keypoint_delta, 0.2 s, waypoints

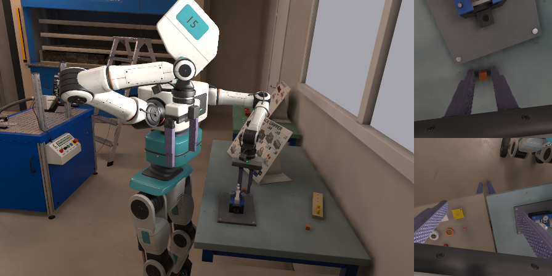R -58 352 828, 0 100 0, 42 0 91, 128. L 209 663 1183, 0 100 0, -96 0 28, 30. Base. Camera 678, 2 33 94, 100 -6 0

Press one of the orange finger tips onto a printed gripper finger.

R501500500 L500500500528500492471499509 B500500500
